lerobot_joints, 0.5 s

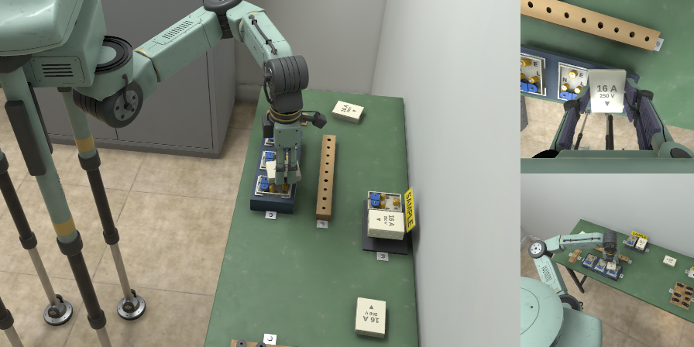R joints -50 96 76 125 -103 -98 100, 598 -83 87, 1 1 -100, 7 -100 0, 53. Torso joints 610. Base. Camera 502 -1036 993, 3 72 -70, 100 -4 1
{"j1.pos": -50.4, "j2.pos": 96.3, "j3.pos": 75.9, "j4.pos": 125.2, "j5.pos": -103.0, "j6.pos": -98.0, "j7.pos": 99.8, "grip.pos": 44, "t1.pos": 610.4, "forward.pos": 0.0, "left.pos": 0.0, "turn_left.pos": 0.0}

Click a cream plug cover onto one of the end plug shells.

{"j1.pos": -49.5, "j2.pos": 96.9, "j3.pos": 75.8, "j4.pos": 128.3, "j5.pos": -104.3, "j6.pos": -96.7, "j7.pos": 109.3, "grip.pos": 36, "t1.pos": 611.0, "forward.pos": -0.2, "left.pos": 0.0, "turn_left.pos": 0.0}
